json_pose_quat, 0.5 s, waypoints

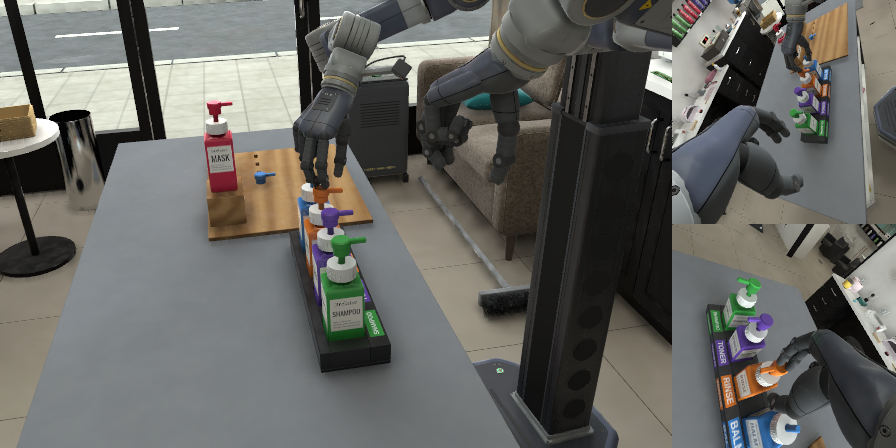R 449 82 200, 3 2 -100, 73 68 4, 38, tips 15 19 125, 24 73 125, 6 72 124, -10 40 66, -21 39 59. L 379 446 353, 0 0 -100, -49 87 0, 54, tips 16 -12 125, 24 -82 126, 6 -81 125, -10 -40 66, -22 -39 60. Base. Camera 683 1043 627, -22 -86 -46, -96 26 -3
{"right": {"position": [0.449, 0.082, 0.200], "rotation": [0.008, 0.400, 0.916, 0.017], "gripper": 0.038, "thumb": [0.015, 0.019, 0.125], "index": [0.024, 0.073, 0.125], "middle": [0.006, 0.072, 0.124], "ring": [-0.010, 0.040, 0.066], "little": [-0.021, 0.039, 0.059]}, "left": {"position": [0.379, 0.446, 0.353], "rotation": [0.002, -0.252, 0.968, -0.001], "gripper": 0.054, "thumb": [0.016, -0.012, 0.125], "index": [0.024, -0.082, 0.126], "middle": [0.006, -0.081, 0.125], "ring": [-0.010, -0.040, 0.066], "little": [-0.022, -0.039, 0.060]}, "base": [0.000, 0.000, 0.000]}

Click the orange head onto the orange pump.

{"right": {"position": [0.446, 0.078, 0.174], "rotation": [0.002, 0.394, 0.919, 0.000], "gripper": 0.043, "thumb": [0.015, 0.020, 0.124], "index": [0.024, 0.077, 0.126], "middle": [0.007, 0.078, 0.127], "ring": [-0.010, 0.041, 0.065], "little": [-0.021, 0.039, 0.060]}, "left": {"position": [0.380, 0.446, 0.353], "rotation": [0.001, -0.249, 0.968, -0.002], "gripper": 0.055, "thumb": [0.015, -0.012, 0.125], "middle": [0.005, -0.081, 0.125], "little": [-0.021, -0.039, 0.060]}}
